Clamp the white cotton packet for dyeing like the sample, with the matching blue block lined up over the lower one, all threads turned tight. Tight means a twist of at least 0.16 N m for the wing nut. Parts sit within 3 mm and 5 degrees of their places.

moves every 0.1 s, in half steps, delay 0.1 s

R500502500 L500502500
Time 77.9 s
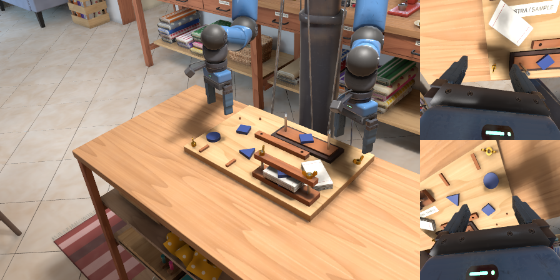C534 R489675548498600493448505585094e515642624 L578675486497600493452505588094e606638563

B501503498
B502512491
B504525482
B506536475
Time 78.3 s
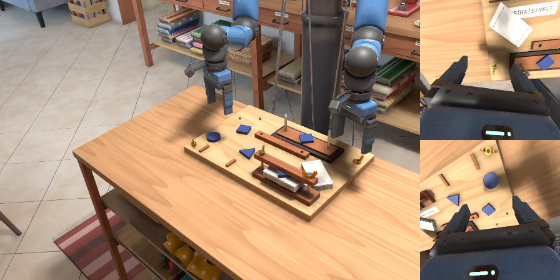C534 R489675548499600493450506586094e517642623 L577674485497600493454505589094e607638562

B508545469
B509552464
B510557460
B511557459
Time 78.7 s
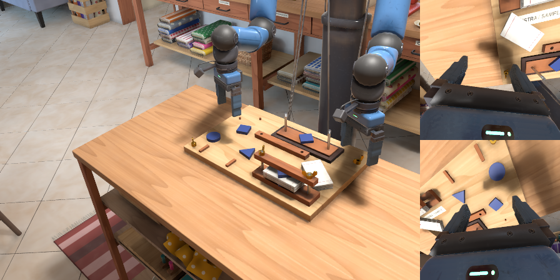C534 R498675544498600493459505591094e530642617 L579675472496600493463505593094e615638547

B511555460
B510551463
B509545467
B507537473
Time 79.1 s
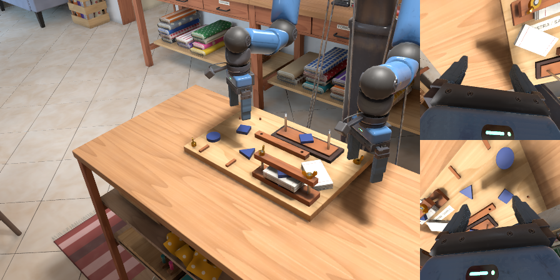C534 R505675538497600494470505595094e547642607 L578675457495600494475505597094e622638527

B504527480
B502515489
hold
hold
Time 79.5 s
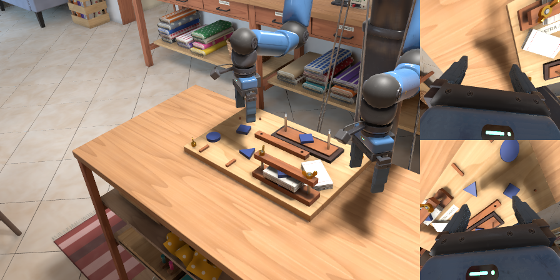C534 R509675535496600494475505597094e555642601 L577675450494600495480504598094e625638517

hold
hold
hold
hold
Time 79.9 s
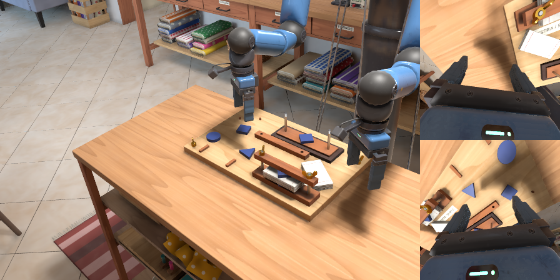C534 R508675537497600494475505597094e555642602 L575675452495600494480505598094e625638517

R501498498 L503500497 B500500500
R499488502e498486499 L499488502e498486499
R497476503e498470499 L497474503e498470499
R499472502e498466499 L497470503e498466499
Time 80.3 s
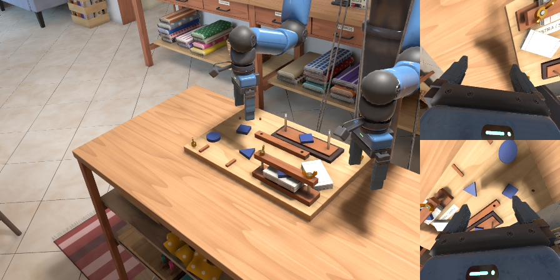C534 R508673536496600494475505597094e555641601 L576674451495600494479505598094e625637517

R502482501e498476499 L502480501e498476499
R503494500
hold
hold
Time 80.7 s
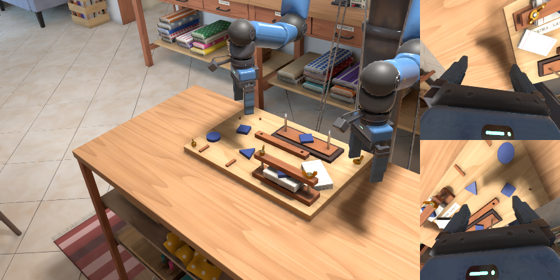C534 R508669536497600494475505597094e555635602 L576669452495600494480505598094e625632517

hold
hold
R504504495497514500482
R509506489493530499500
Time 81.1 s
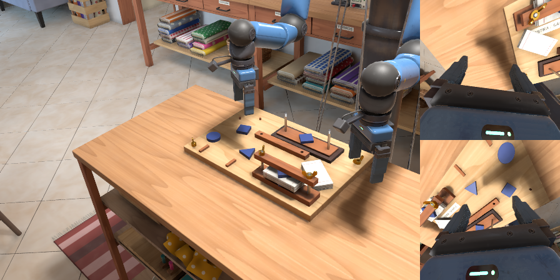C534 R508669536496600494476505597094e555636602 L576669451495600494480505598094e625632517

R518510481488554498500
R525512474483576496500
R527514471478588495500
R529514469476592491500
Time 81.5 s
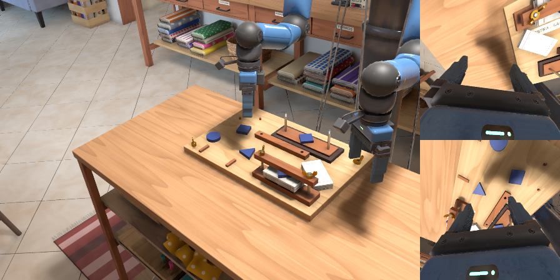C534 R512671531493599485523516596076e557636604 L576669451495600494480505598094e625632517

R531516469474594484500
R530516468473594480500
R530514468471592476500
R530514468471592473500
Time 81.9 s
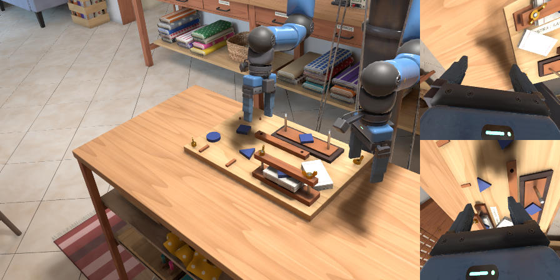C534 R519674524490595472581524553076e562638608 L576669451495600494480505598094e625632517

R533514467472590468500
R533514467471588463500
R531514469471588460500
R531514469472586456500
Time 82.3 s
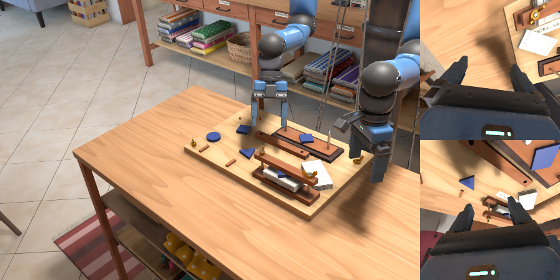C534 R526676517489590458599504485076e565639612 L576669451495600494480505598094e625632517

R531514469470584452500
R533514467471582447500
R533514467472578443500
R531514469473576438500
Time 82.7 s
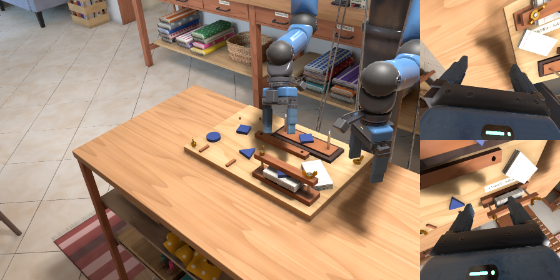C534 R533679509491583445564463433076e567639615 L576669451495600494480505598094e625632517

R533512470476576435500
R533512470477574434500
R534514469478570430500
R533514467479566425500
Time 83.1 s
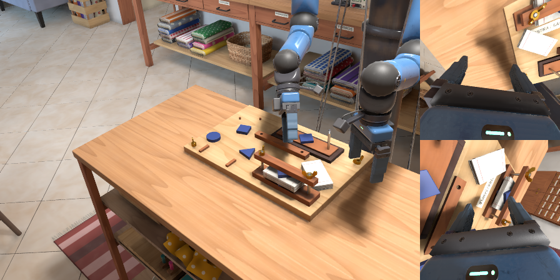C534 R539681503495576435504435424076e568639617 L576669451495600494480505598094e625632517

R533510467480564424500
R533510470482562419500
R533512470484560416500
R533514470487554416500
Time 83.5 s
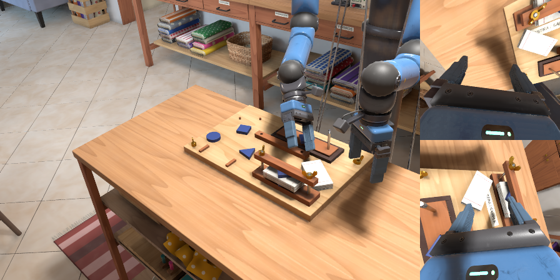C534 R547684495503564423426450455076e568639617 L576669451495600494480505598094e625632517

R530518473490546424500
R524524481494536435500
R515522489498522459500
R507518495499508483500
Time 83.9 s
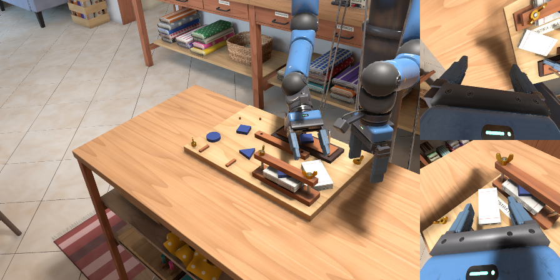C534 R553687490509556418402492484076e567639614 L576669451495600494480505598094e625632517

R501512498500502494500
R500506500
hold
hold
hold
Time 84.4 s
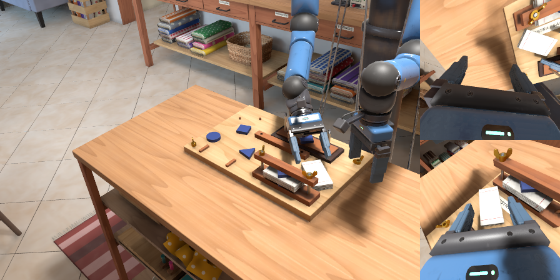C534 R554689489510555417401500488076e567639613 L576669451495600494480505598094e625632517

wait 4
R500506500
hold
hold
hold
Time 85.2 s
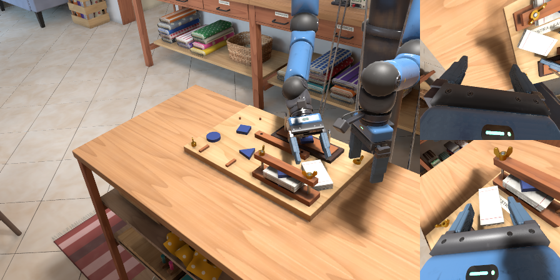C534 R554690489510555417401500488076e567639613 L576669451495600494480505598094e625632517

R498498512
R498492524
R494486542
R492482553
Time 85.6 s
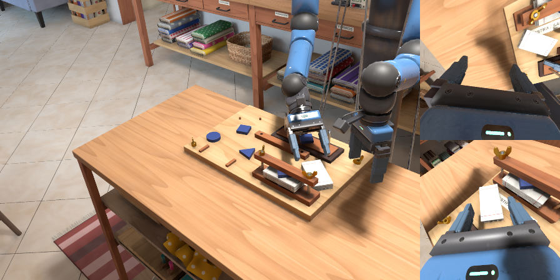C534 R553688493510555417401500488076e568639616 L576669451495600494480505598094e625632517

R494484545
R497490529
R497496513
R500502503
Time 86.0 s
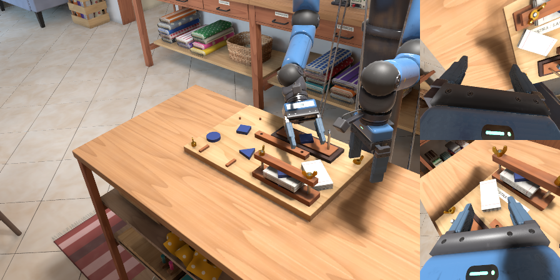C534 R552685501510555417401500488076e570639625 L576669452495600494480505598094e625632517

hold
hold
hold
hold
hold
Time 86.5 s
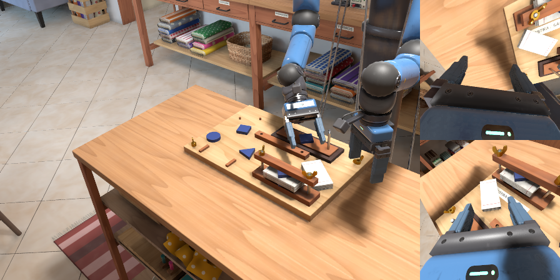C534 R552685502510555417401500488076e571639625 L576669451495600494480505598094e625632517

R502500488
R503498474
R508498457
R509502445497500500500
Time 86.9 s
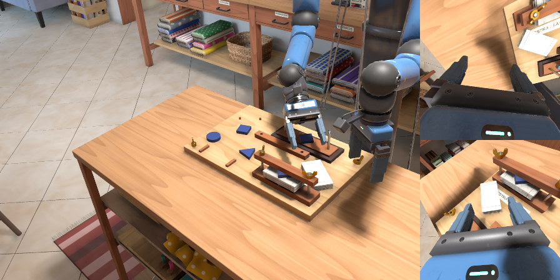C534 R552684500510555417401500488076e570639623 L576669452495600494480505598094e625632517

R509514452
R506526468
R503526484
R501522496
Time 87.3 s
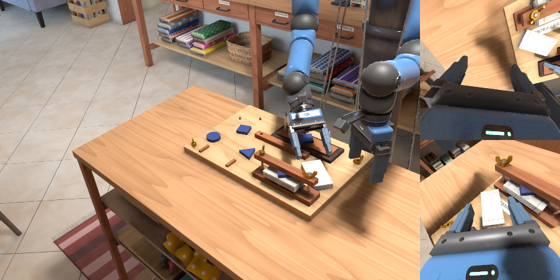C534 R554687489510554416401500488076e568639614 L576669451495600494480505598094e625632517

R499514502
hold
R500502500
hold
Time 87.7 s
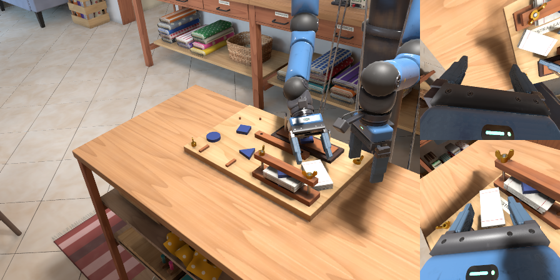C534 R554689489510554416401500488076e567639613 L576669451495600494480505598094e625632517

R500504500
hold
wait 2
R500508500
R500518500
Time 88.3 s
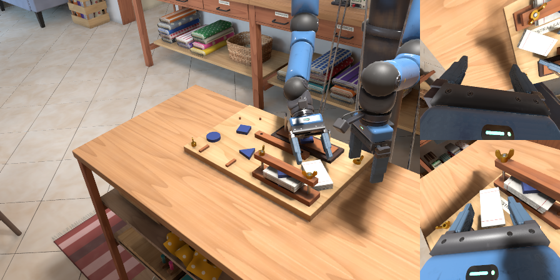C534 R554690489510554416401500488076e567639613 L576669451495600494480505598094e625632517

R500530500503498500500
R500536500
R500530500
R500522500
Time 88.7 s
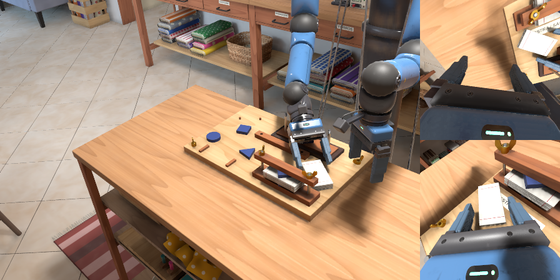C534 R554695489511555417401500487076e567638611 L576669451495600494480505598094e625632517

R500514500
hold
hold
R500502500500500500472
hold
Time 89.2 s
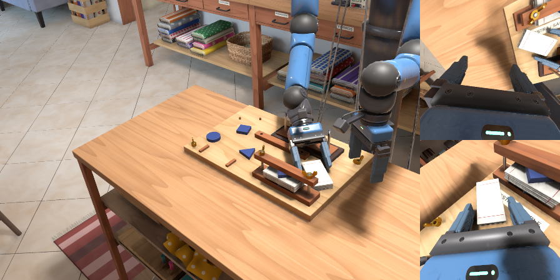C534 R554697489511555417401500487076e566638610 L576669451495600494480505598094e625632517

hold
hold
hold
hold
hold
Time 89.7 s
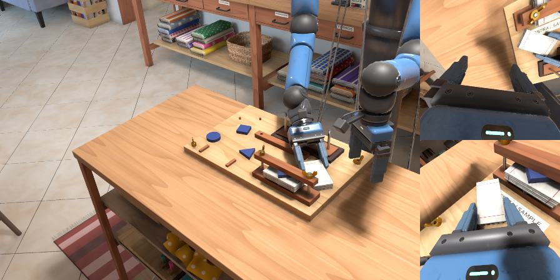C534 R554697489511555417401500487057e566638610 L576669451495600494480505598094e625632517

hold
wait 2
R499494502
R497484503500498500500
R490472512500490500500
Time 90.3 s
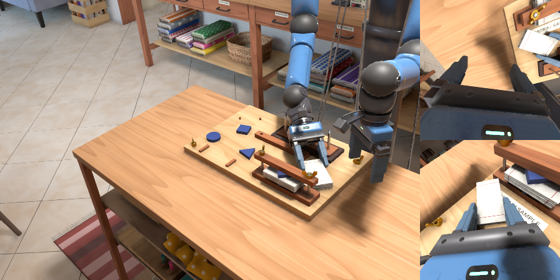C534 R554697489511555417401500487057e567638610 L576669451495600494480505598094e625632517

R481466523500480500500
R469468540500470500500
R462474552500460500500
R457478558498454499500
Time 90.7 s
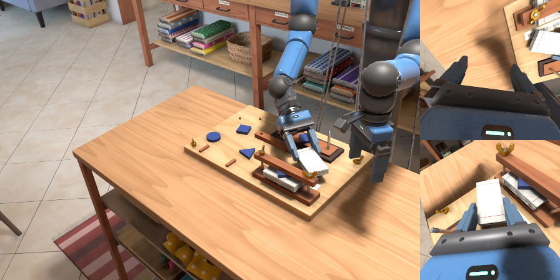C534 R549689496526555421405500469057e566639613 L576669451495600494480505598094e625632517

R454480558498452499500
R455482556500454500500
R461484553502460501500
R472490539500470500500
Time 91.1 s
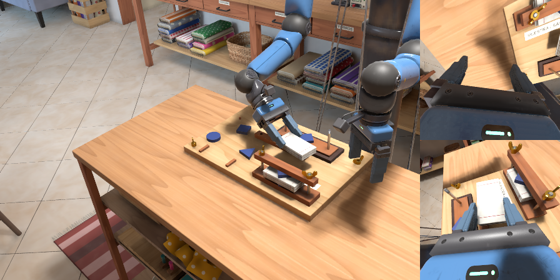C534 R541684507549554432419500442057e560638609 L576669451495600494480505598094e625632517

R482496524501482498500
R491498511501492498500
hold
hold
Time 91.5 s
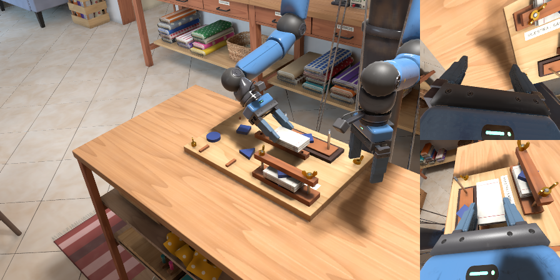C534 R536682513559554440429500430057e555637606 L576669451495600494480505598094e625632517

hold
R500502500
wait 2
R509502511
R522502521
R536502535500498500500
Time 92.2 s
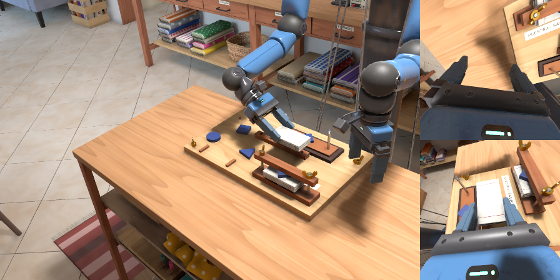C534 R538682515559554440429501430057e556637607 L576669451495600494480505598094e625632517

R544502544
R545506546
R542510540
R532520530
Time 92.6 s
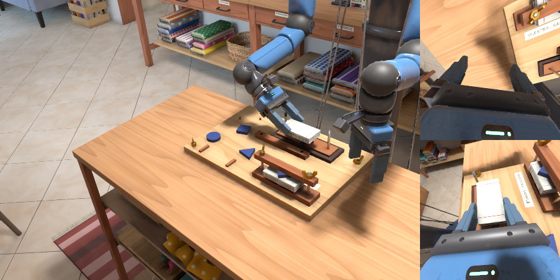C534 R546683523559555441429500429057e564639616 L576669451495600494480505598094e625632517

R522530521
R513532513
R506530508
R505520504
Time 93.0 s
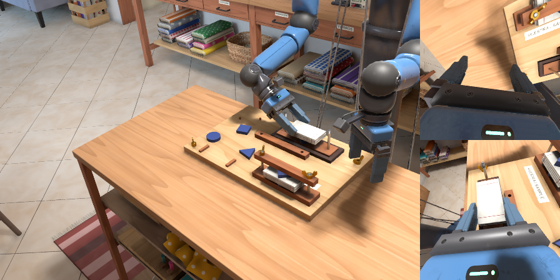C534 R551688528560554441429500429057e568639621 L576669451495600494480505598094e625632517

R502512501500500500515
R500506500
hold
R500504500
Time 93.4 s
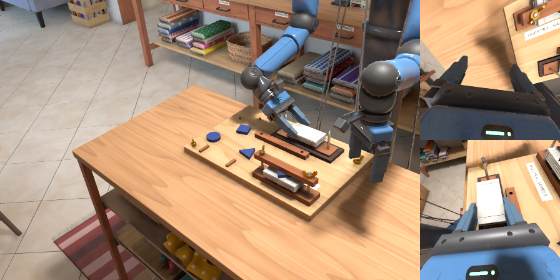C534 R552690528560554441429500429057e568639621 L576669451495600494480505598094e625632517

hold
hold
hold
hold
R500490500
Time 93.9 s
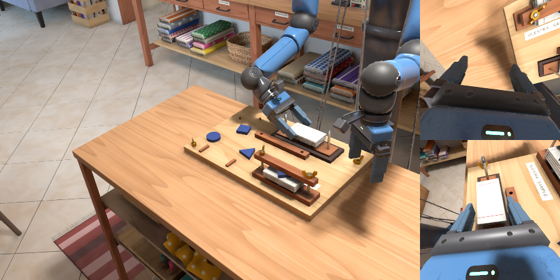C534 R552691528560554441429501429072e568639621 L576669451495600494480505598094e625632517

R500476500
R500456500
R500440500
R496434502500504500500
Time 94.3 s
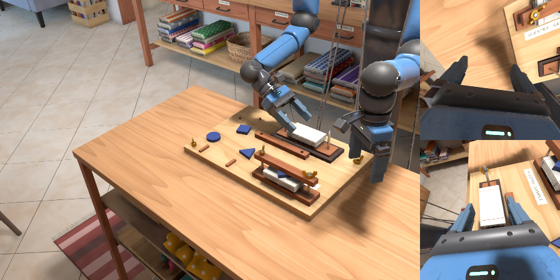C534 R552683528559554441429500429072e569639622 L576669451495600494480505598094e625632517

R488438505500510500486
R473460511502522501500
R457482517502534501500
R445498522500542500500
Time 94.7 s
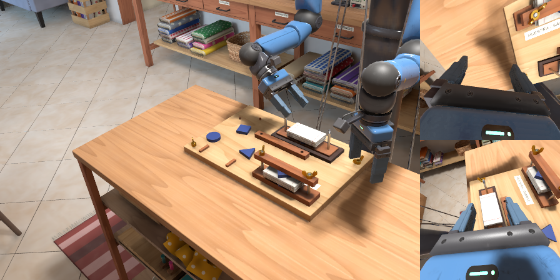C534 R547671530551556434421500439060e572639625 L576669451495600494480505598094e625632517

R437506525502548501500
R436510527502550501500
R436510527502550501500
R434510529503550503500
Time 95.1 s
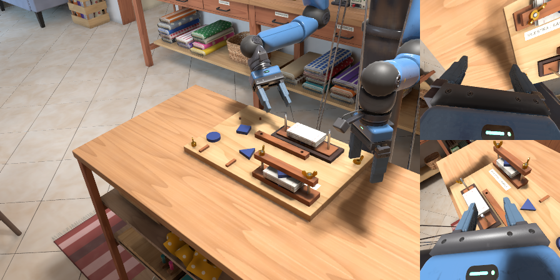C534 R535672535528556422406500466058e581638631 L576669451495600494480505598094e625632517

R434510529503550503500
R434510529502550501500
R433510530502550501500
R435512531503550500500
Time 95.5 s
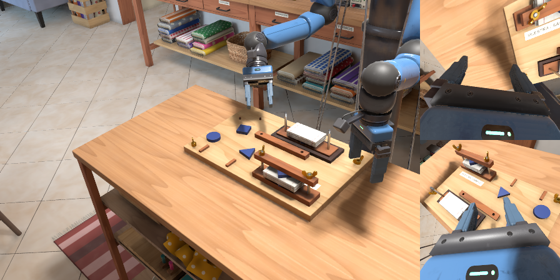C534 R519674543493558419400500509058e588636635 L576669451495600494480505598094e625632517

R440516531503546500500
R453528525502538501500
R467544517502526501500
R482558509502514501500
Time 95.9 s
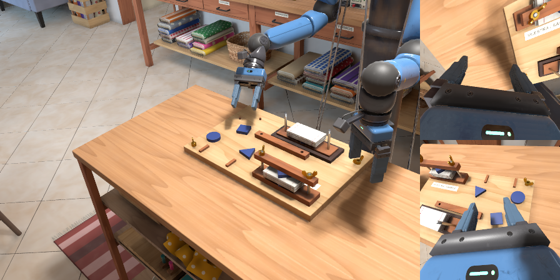C534 R507678549468559426408500539058e592635637 L576669451495600494480505598094e625632517

R493562502
R500548500
R502532501
hold
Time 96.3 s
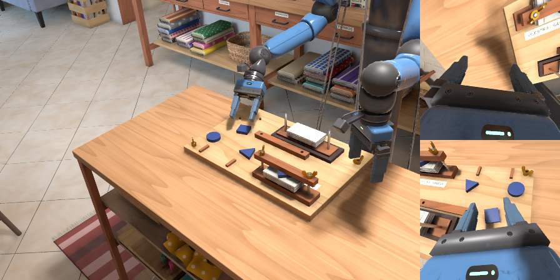C534 R506688549465559427410499543058e590636636 L576669451495600494480505598094e625632517

R502506501
hold
R500504500
hold
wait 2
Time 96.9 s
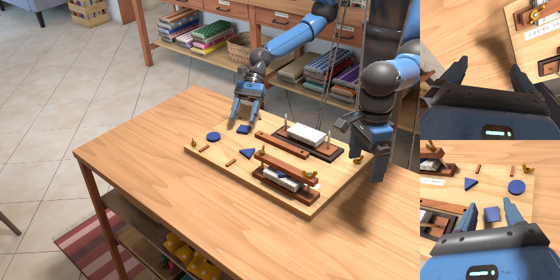C534 R506690550465559427410499543058e590636636 L576669451495600494480505598094e625632517

R500508500
R500518500500500497500
R502530501
R503536500
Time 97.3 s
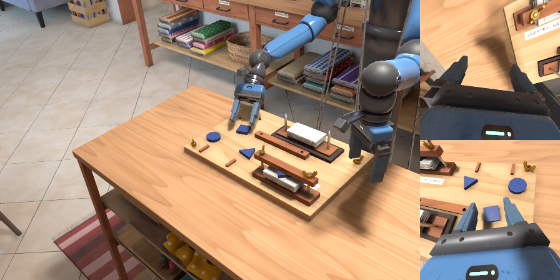C534 R506693549466560427410500543058e589636635 L576669451495600494480505598094e625632517

R501530498
R500522500
hold
R502506501
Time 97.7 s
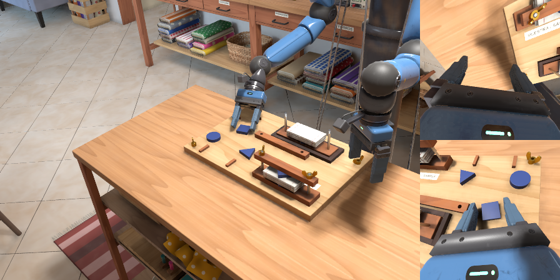C534 R506698549466560427410500543058e588636635 L576669451495600494480505598094e625632517

hold
R500504500500500500467
hold
hold
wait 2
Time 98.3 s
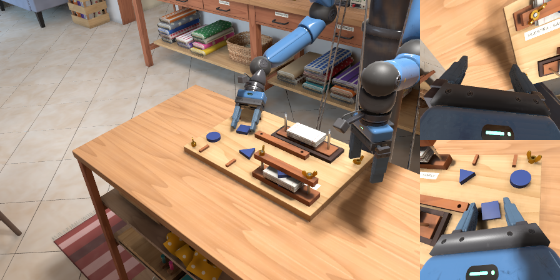C534 R506698549466560427410500543053e588636634 L576669451495600494480505598094e625632517

hold
hold
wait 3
R500490500
R500476500
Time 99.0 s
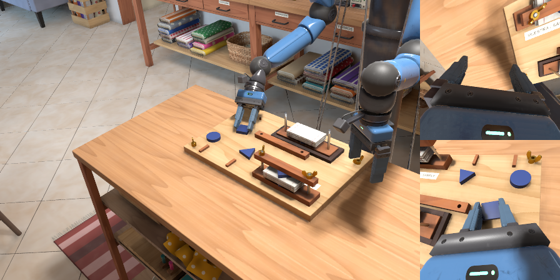C534 R506698549466560427410500543038e588636634 L576669451495600494480505598094e625632517

R502456501
R499434502
R500422500
R504422498498498499500
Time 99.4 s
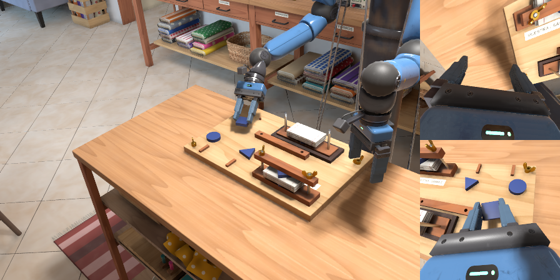C534 R506688549466560427410500543038e590636636 L576669451495600494480505598094e625632517

R520436488498494499500
R539454478500490500500
R564476465500484500500
R585492454500478500500
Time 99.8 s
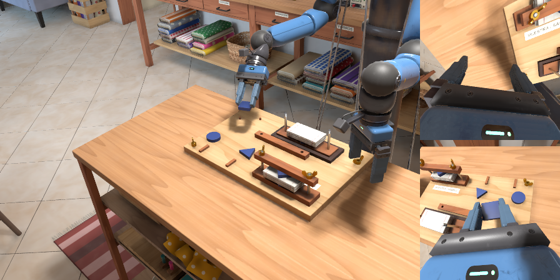C534 R511673547469560426408500539038e592635639 L576669451495600494480505598094e625632517

R595500449500474500500
R596502450498474499500
R596502450498474499500
R596504447498474499500
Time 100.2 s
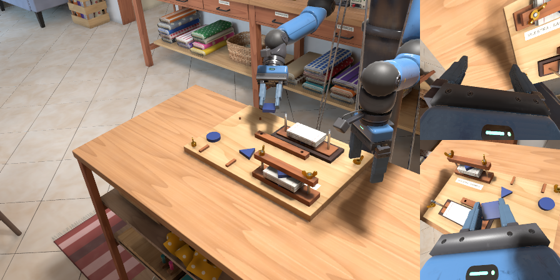C534 R530672536482560422403500523038e588634647 L576669451495600494480505598094e625632517

R591508451498476499500
R583516457500478500500
R560530469500484500500
R534542481498490499500
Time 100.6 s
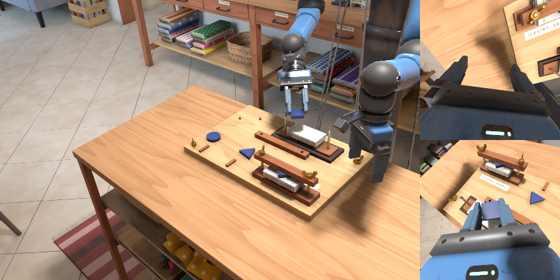C534 R548673527495560420400501507038e579635648 L576669451495600494480505598094e625632517

R515540492
R504530498
R500518500
hold
